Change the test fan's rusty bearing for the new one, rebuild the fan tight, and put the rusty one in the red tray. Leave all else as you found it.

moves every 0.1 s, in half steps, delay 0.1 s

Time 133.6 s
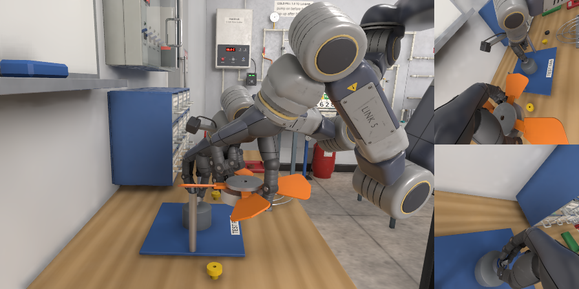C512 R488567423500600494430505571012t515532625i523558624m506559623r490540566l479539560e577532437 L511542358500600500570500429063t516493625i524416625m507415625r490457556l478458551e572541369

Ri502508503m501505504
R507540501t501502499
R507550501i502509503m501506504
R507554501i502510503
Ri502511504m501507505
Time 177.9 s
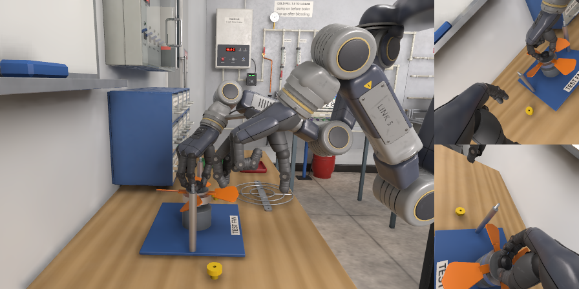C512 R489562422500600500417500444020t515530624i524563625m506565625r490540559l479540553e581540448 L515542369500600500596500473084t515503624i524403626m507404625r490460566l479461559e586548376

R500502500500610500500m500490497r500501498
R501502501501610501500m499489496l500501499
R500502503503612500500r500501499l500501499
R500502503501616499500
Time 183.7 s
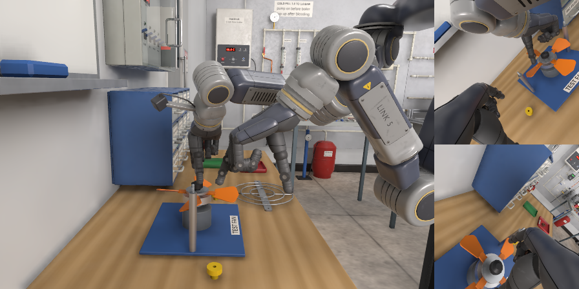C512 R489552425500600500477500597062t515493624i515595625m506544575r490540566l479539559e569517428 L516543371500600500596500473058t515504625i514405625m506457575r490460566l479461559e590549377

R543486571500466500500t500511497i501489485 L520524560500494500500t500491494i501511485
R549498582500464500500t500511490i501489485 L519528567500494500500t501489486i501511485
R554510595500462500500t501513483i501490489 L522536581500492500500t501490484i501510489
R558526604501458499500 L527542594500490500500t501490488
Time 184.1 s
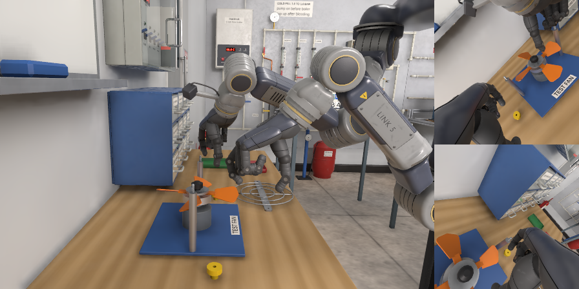C512 R498549440500600499453500588036t515509618i516577609m506544575r490540566l479539559e583534436 L519549384500600500598500478033t516488615i516423609m506457575r490460566l479461559e601551376

R561536607500454500500t501511491i501496499 L530544600500492500500t500496494i501504499
R563540606500450500500t499501500m500500499 L530544602501492501500t500497498i500503500
R561542604500452500500t499498500i500499500 L530544602501490501500i500501500
R560544603500454500500t500503499 L528544601500490500500t500495499i500505498m500500498r500500499l500500499
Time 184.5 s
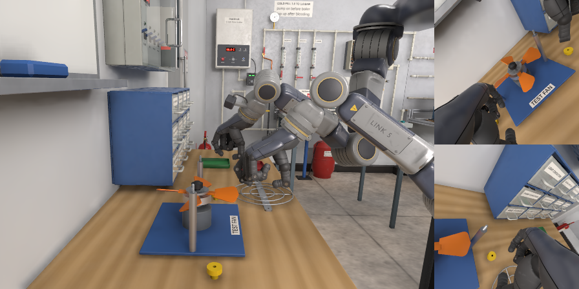C512 R511558463500600499425501566025t516518608i517573607m506544574r490540566l479539559e600549456 L525559406500600500599500485024t516482606i517428608m506457575r490460566l479461559e608552373

R558546602501454501500t501508497i501494498m500500499r500500499l500500499 L530546600500490500500t500496500i500501500m501500500r500499500l500500501
R560548600501454501500t501514496i502488496m500500497r500500497l500500497 L530544600501490501500t501496500i501505499m500500499r500500499l500500499
R561548599500456500500t501501500i500500501m500500501r500500501l500500501 L528544598501490501500t500502501i499498501m500500501r499500500l500500501
R561548599499454499500i499505502 L528544598500490500500t501500500i500498500
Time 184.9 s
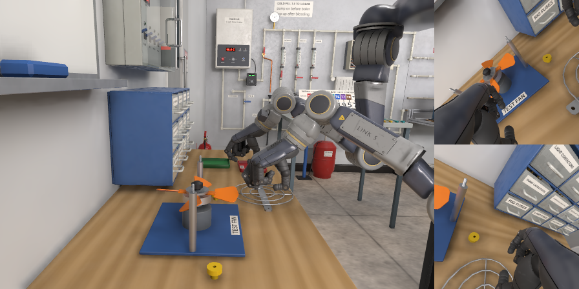C512 R524568486500600500407500537012t517527605i518565605m506544572r490540564l479539558e621552477 L532569428500600500600500492018t517477606i517431607m506457574r490460566l479461559e606552375

R559548597499452499500r500500502l500500502e568486539 L527544594500490500500r500500501
R554548589500456500500t500498500e547488525 L525544584503492500500t500499500i500499500
R540542565501468501500 L520540563503494500500
R525534540500482500500 L512532539
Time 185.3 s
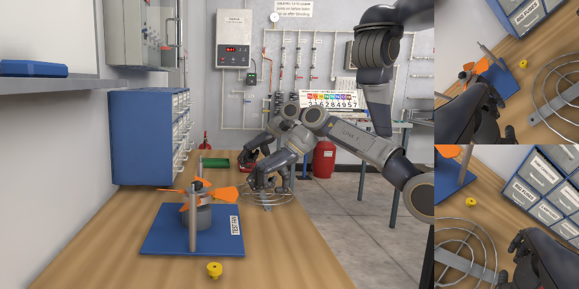C512 R536579506501600500400501505021t517522606i517572608m506544574r490540566l478539560e632549483 L537579448500600500600500498020t517477606i517428607m506457574r490460566l479461560e601550382

R512518517 L506516517
R504504501500498500500 L503504503
hold
hold
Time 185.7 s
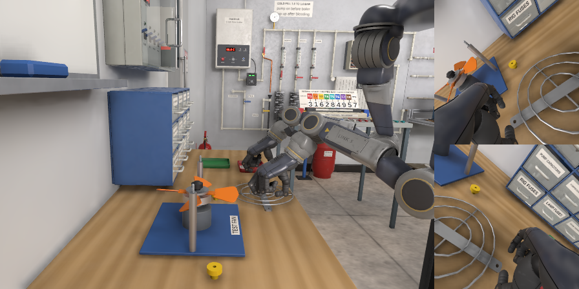C512 R538582510500600500400500500021t517522606i517572608m506544575r490540566l478539560e632549483 L538582451500600500600500499020t517477606i517428607m506457574r490460566l479461560e601550383

hold
hold
R500500494 L501498496
L500498494
hold
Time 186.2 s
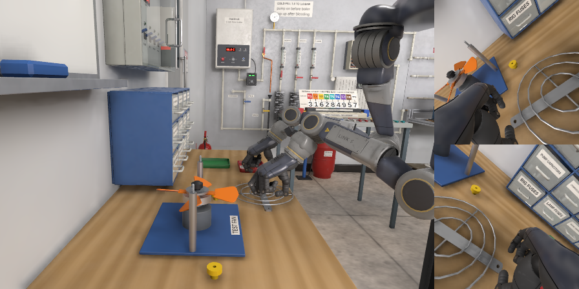C512 R538582509500600500400500500021t517522606i517572608m506544575r490540566l478539560e632549483 L538582451500600500600500499020t517477606i517428607m506457574r490460566l479461560e601550383

R503498497
hold
L503500500
R501514499 L503512500
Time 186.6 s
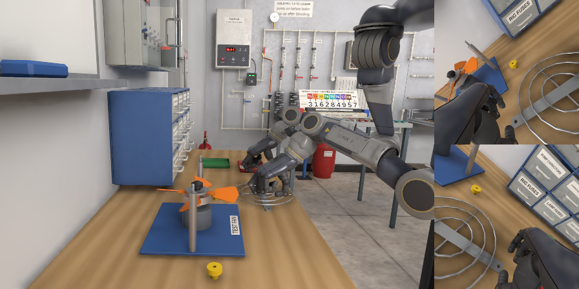C512 R538582509501600500400501500021t517522606i517572608m506544575r490540566l478539560e633549483 L538582451500600500600500499020t517477606i517428607m506457574r490460566l479461560e601550383

R501536501 L501528501
R501546501 L501534501
R503540500t500501500i500498500 L501530501
R501530499t500505500i500495500 L501526499
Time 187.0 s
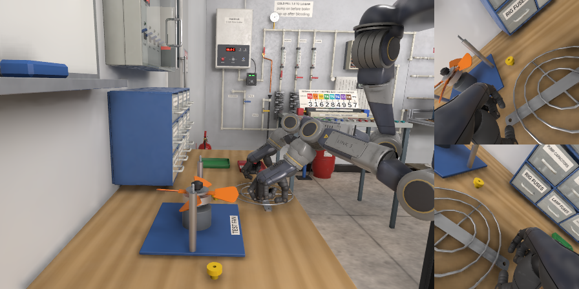C512 R538591510501600500400501500020t517522606i517571608m506544575r490540566l478539560e635548484 L538588451500600500600500499020t517477606i517428607m506457574r490460566l479461560e601550382

R501518499 L501524499t500498500i500501500
R503510497i500495500 L501520499t500495500i500505500
R504508498500500500500i500496501 L501514499
Rt501502501i501496501 L501508499i501504501
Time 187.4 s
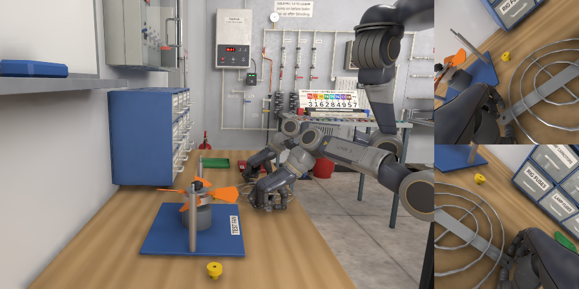C512 R538592510499600500400499500013t516526606i517566607m506543574r490540566l478539560e635548484 L538592451500600501600500499015t516474606i517432607m506457574r490460566l479461560e602550382

Rt501503501i500496501 Lt501498500i501504501
R501508499t501503501i500496501 L500508497i500504501
Rt501504501i500496501 Lt501498501i500504501
Rt501504500i500501500 Lt501497501i500504501
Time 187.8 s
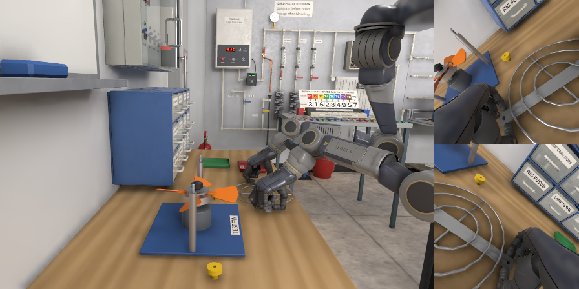C512 R538592510499600500400499500010t517528606i518563607m506543574r490540566l478539560e635548484 L537592452499600501600501499011t517473606i518436607m506457574r490460566l479461560e602550382

Rt500502499i500498499m500500499 Lt500496501i500504501
Rt501506497i501494497m500500497r500500497l501500497 Lt500496500i500502500
Rt501509497i502489496 Lt500498499i500502499m500500499r500500499l500500499
Rt501509497m500500497r500500497 Lt501494497i501506497m500500497r500500497l500500497
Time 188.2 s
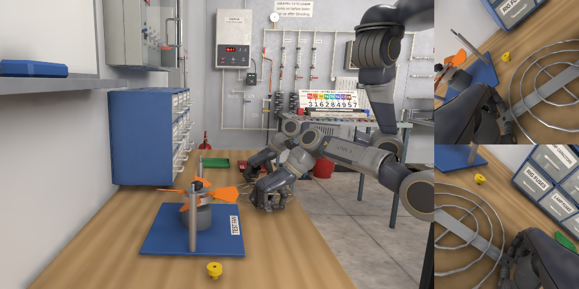C512 R538592510499600500400499500008t517530606i518563607m506544572r490540564l479539558e636548485 L538592452499600501600501499009t517471606i518437607m506457574r490460566l479461560e602550382

Rt501510496i502488495m500500497r500500497l501500497 Lt501490495i502511495l501500497
Rm500500497r500500497 Lt501490496m500500497r500500497
R501500499m500500497r500500497 L501500499t501489495i502512495m500500497r500500497l501499497
R503490500i502488495m500500497r500500497l500500498 L501490499m500500497r500500497
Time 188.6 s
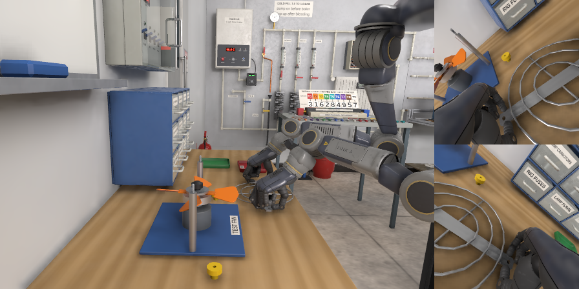C512 R538592509500600500400500500008t517530606i518563607m506544568r490540561l479539555e635548484 L538592451500600501600500499008t517470606i518437607m506456570r490460562l479461556e602550382

R501472499 L501472499m500500497r500500497l500500498
R501454499m500500497r500501498l500501498 L501454499m500500497r500500497l500500498
R501430499 L503430497
R501406499e457514479 L503408497m500500497r500499497l500499498
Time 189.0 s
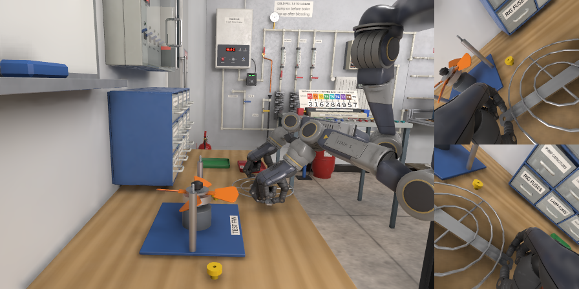C512 R538583509500600500400500500008t517530607i518563608m506544565r490540558l479540553e633549483 L538583451500600500600500499008t517470607i518438608m506456566r490460559l479460553e601550383

R500404500m500501498r499501498l500501499 L501406499
R501418499 L500418497
R503426497e377510409 L500426497m500499498r499499499l500499499
R500420492r500502499l500501499 L497420492
